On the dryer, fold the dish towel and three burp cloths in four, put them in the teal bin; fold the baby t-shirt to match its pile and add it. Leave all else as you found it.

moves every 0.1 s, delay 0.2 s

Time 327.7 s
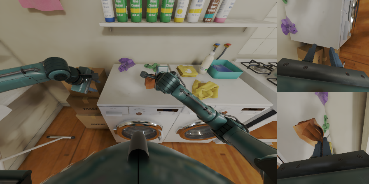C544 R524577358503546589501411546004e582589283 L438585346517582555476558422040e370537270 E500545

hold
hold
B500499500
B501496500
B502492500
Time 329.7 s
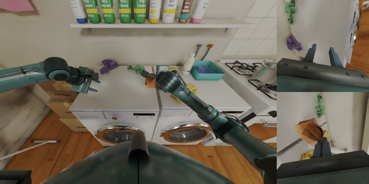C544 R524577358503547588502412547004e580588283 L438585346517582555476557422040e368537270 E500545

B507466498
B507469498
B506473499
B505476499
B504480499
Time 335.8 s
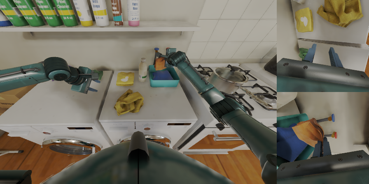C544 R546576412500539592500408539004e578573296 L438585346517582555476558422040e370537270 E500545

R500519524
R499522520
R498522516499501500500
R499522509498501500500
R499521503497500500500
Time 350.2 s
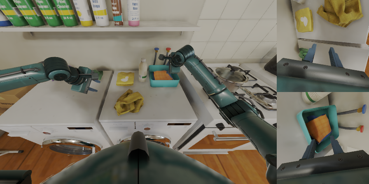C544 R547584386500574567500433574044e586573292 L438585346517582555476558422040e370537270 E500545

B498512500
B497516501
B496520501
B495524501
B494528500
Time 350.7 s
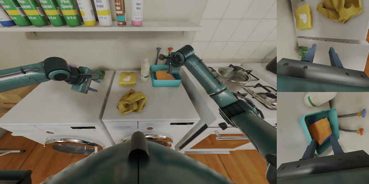C544 R547584386500574567500433574044e587573292 L438585346517582555476557422040e371537270 E500545

B494532500
B494534501
B493536501
B493537501
B493538501
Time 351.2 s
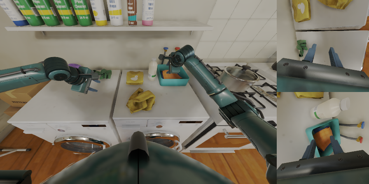C544 R547584386500574567500433574044e588573292 L438585346517582555476558422040e372537270 E500545

B493539501
B492538501
B492537501
B493535501
B494533501
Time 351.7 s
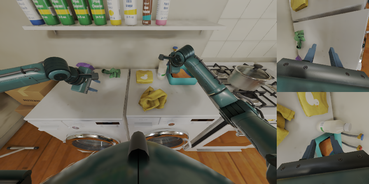C544 R547584386500574567500433574044e589573292 L438585346517582555476558422040e372537271 E500545

B494530501
B495527500
B496524500
B496520500
B497515501
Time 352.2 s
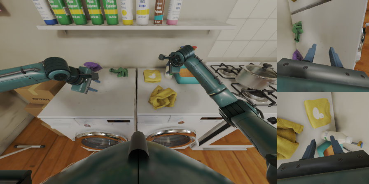C544 R547584386500574567500433574044e588573293 L438585346517582555476558422040e371537270 E500545

B498510501
R501500500 B499505500
B500503500
B500505500
B500510500
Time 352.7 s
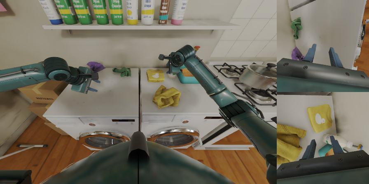C544 R547584386500574567500433574044e587573292 L438585346517582555476558422040e370537270 E500545

B500516500
B501522500
B501526500
B501530499
B501533499
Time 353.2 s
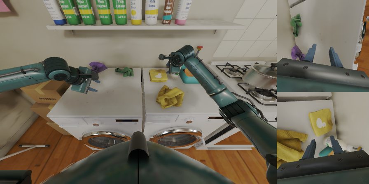C544 R547584386500574567500433574044e586573292 L438585346517582555476558422040e370537270 E500545

B501535500
B501537500
B501537500
B501537499
B500536500
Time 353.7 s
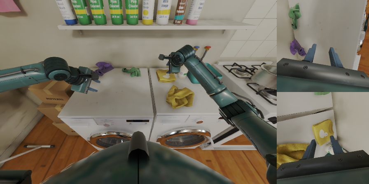C544 R547584386500574567500433574044e588573292 L438585346517582555476558422040e372537270 E500545

B500534500
B501531500
B501528499
B501524500
B500519500
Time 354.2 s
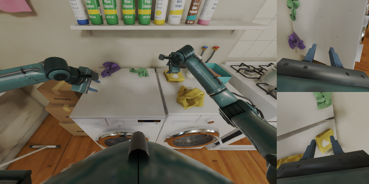C544 R547584386500574567500433574044e588573292 L438585346517582555476558422040e372537270 E500545

B500513500
B500508500
B501504500
B503505500
B507511500
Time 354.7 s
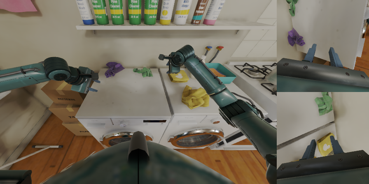C544 R547584386500574567500433574044e587573292 L438585346517582555476558422040e370537270 E500545

B511520500
B514527500
B516531500
B517533500
B518533499
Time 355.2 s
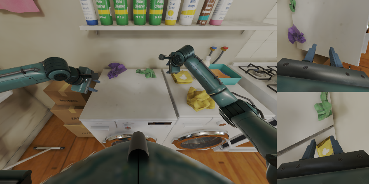C544 R547584386500574567500433574044e588573291 L438585346517582555476558422040e372537269 E500545

B517531499
B514526500
B510520500
B507513500
hold
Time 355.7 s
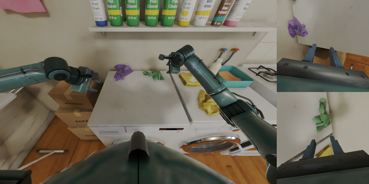C544 R547584386500574567500433574044e588573291 L438585346517582555476557422040e371536269 E500545

hold
hold
hold
hold
hold
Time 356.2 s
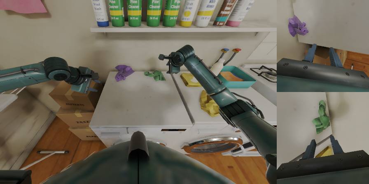C544 R547584386500574567500433574044e586573292 L438585346517582555476558422040e370537270 E500545

hold
R501502501500502502500
R501504502500504504500
R501505503500506505500
R502506503500507506500
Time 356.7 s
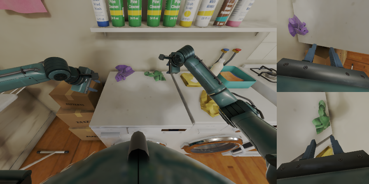C544 R547585386500574567502433574044e586573292 L438585346517582555476558422040e370537270 E500545

R502507503499508507500
R502509503499510508500
R502509504500511509500
R503510505500511510500
R503510505500511511500
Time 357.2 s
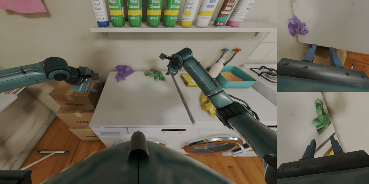C544 R548589388501575566522435573044e584576292 L438585346517582555476558422040e370537270 E500545

R503511505499512511500
R503511505499513511500
R503511506500513511497
R504512506500514512500
R504512506500514512500
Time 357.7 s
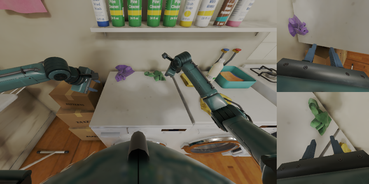C544 R550594390501575566550442565043e581579291 L438585346517582555476558422040e370537270 E500545

R504512506500514512500
R503512506499514513500
R504513505499514513500
R503512506500514512500
R504512506500514512500
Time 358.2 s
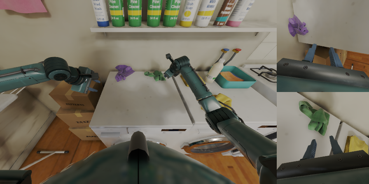C544 R552601393501576565576457549041e577583291 L438585346517582555476558422040e370537270 E500545

R503511506500513512500
R503511505499513511500
R503511505499513511500
R503510505500512510500
R503510504500511510500
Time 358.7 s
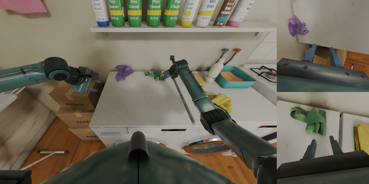C544 R553607396501576565593476527041e572585291 L438585346517582555476558422040e370537270 E500545

R503509504500510509500
R503508504500510509500
R502508504500509508500
R501507503500508507500
R501505503500506505500
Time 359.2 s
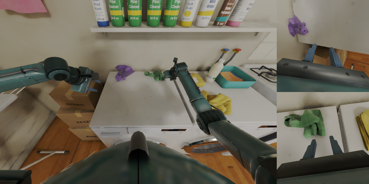C544 R555612398501576565599492508041e569586291 L438585346517582555476558422040e370537270 E500545

R502504502500505504500
R501502502500503503500
hold
R500500500
hold
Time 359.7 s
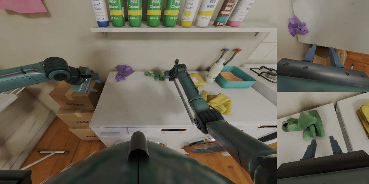C544 R556614400500576565600500499041e567586291 L438585346517582555476558422040e370537270 E500545

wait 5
R500503504500500500497
R500507508500500500495
R499510512
R499512514499500499500
R499513515
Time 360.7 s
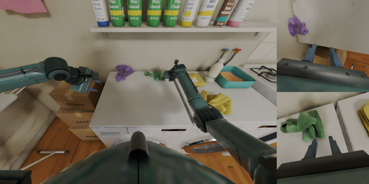C544 R556616402500576564600500499036e566585292 L438585346517582555476558422040e370537270 E500545

R499513514500500500500
R499512511
R500509508
R500505504
hold
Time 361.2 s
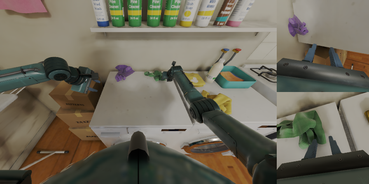C544 R555623408501577564600500499036e561577298 L438585346517582555476558422040e370537270 E500545

hold
R500502501
R500504502500501500500
R499505502
R499504501
hold
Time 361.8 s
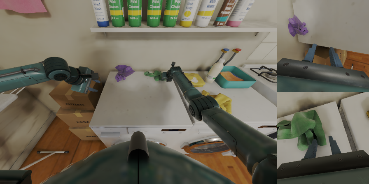C544 R555625409501577564600500499036e559575300 L438585346517582555476558422040e370537270 E500545

R500501501
hold
R500500500
hold
hold
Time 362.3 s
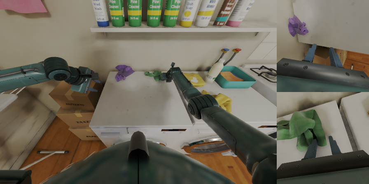C544 R555626410501577564600500499036e559573300 L438585346517582555476558422040e370537270 E500545

hold
R500501500
R500502500
R500503500
R500503500
R500503500
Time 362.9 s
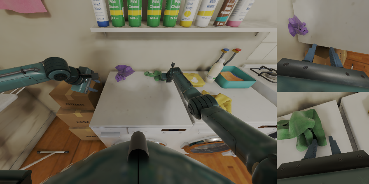C544 R555626410501577564600500499036e559574300 L438585346517582555476558422040e370537270 E500545

R500504500
R500505500500500500494
hold
hold
hold
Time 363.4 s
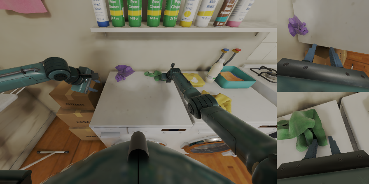C544 R555627410501576565600500499035e558573301 L438585346517582555476558422040e370537270 E500545

R502506499499500500495
hold
hold
R502505498
R502505498499501499496
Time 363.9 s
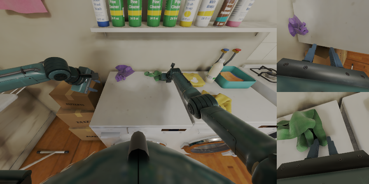C544 R555627411500576565600501499026e559573301 L438585346517582555476558422040e370537270 E500545

R503505499
hold
hold
R502506498499500499495
hold
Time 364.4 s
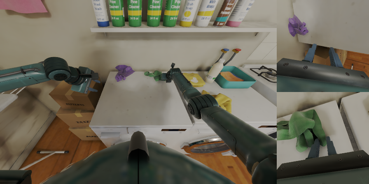C544 R555627410501576565600500498022e559573301 L438585346517582555476558422040e370537270 E500545

hold
R502505499498500500500
R502506498498500500496
hold
R502505498
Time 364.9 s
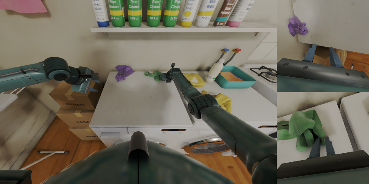C544 R555627411500576565600500499013e559573301 L438585346517582555476558422040e370537270 E500545

hold
R502506499499500499493
R503506499499500499493
hold
R502505498499500500495
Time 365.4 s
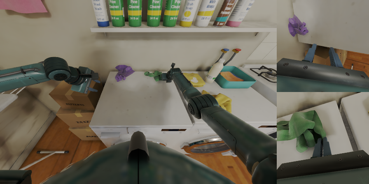C544 R556627411501576565600500499003e559573301 L438585346517582555476558422040e370537270 E500545

R502505498
R502506498
hold
hold
R501501496498499499500
R501496494498498499500
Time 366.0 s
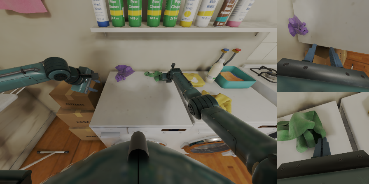C544 R556627410500576565600500499002e559574301 L438585346517582555476558422040e370537270 E500545

R500490493499497500500
R499485492499496500500
R497483491499496499500 L500500500500499499500
R496482491499495498500 L501500500501498497500
R494481490500493495500 L503500499502497494500
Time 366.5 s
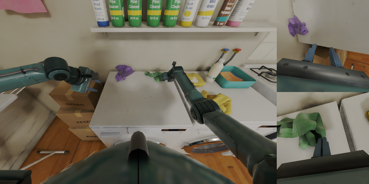C544 R555622407498577563600500504002e562578298 L438585346517582555476558422040e370537270 E500545

R492480489501492493500 L505499498503495491500
R489478489501491493500 L506498498503493488500
R489477489501491492500 L506499498504493487500
R489475488501490491500 L506499498504493487500
R488475487501490491500 L507499497504492487500
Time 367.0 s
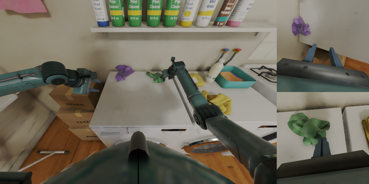C544 R551611402497577564598490517002e565582294 L440584346524576560492563423040e368538267 E500545

R488474487501489491500 L507498498504492486500
R488473486501489491500 L507498498504492485500
R487471486501489490500 L506498498504491485500
R486471486501489490500 L507498498505491485500
R487471486501488490500 L507498498505491484500
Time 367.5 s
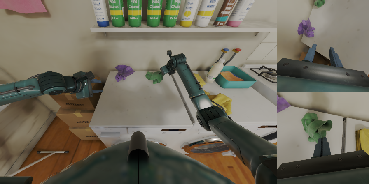C544 R545597395498576565590474534002e568583293 L444583344533564570520567429040e366541262 E500545

R487470486501488490500 L506497498505491484500
R487469486501488490500 L506497498504491484500
R486469487501488490500 L507498499504491484500
R486468489501488490500 L508499500504491485500
R486466490501487490500 L509498500505491485503
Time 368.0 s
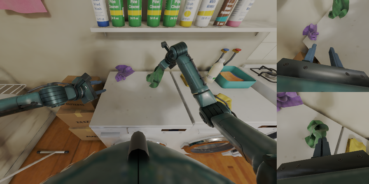C544 R538581387498575566574457552002e571579295 L447582343536548580549563440040e365545259 E500545

R486465491501487490500 L508498500505491485500
R487466491501488490500 L508498499504491485504e504512506
R486466491501488491500 L508498500504492485500
R487467491501488491500 L508498500504492485505
R487468491501488491500 L507499500504492486500
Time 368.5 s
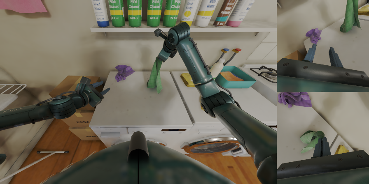C544 R531563383496575566552445565002e570570300 L452581343534532589573550454043e367552260 E500545

R487468491501488491500 L507499499504492486500
R488469492501489492500 L506499499504492487500
R489470492501490492500 L506499500504492487500
R489472492500490492500 L506499500504493488503
R489472493501490492500 L506499500504493489500
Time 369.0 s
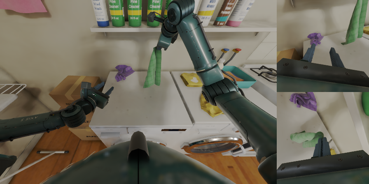C544 R524546378494575566528438573002e568558305 L455581343527517595590532469045e371561264 E500545

R490474494501490493500 L505499499503494489500
R491476493501491493500 L505499499503494489500
R491478494501492494500 L504500499503494491500e510513506
R491479494501493494500 L504500500503495492500
R493481495500493495500 L504500500502496492500
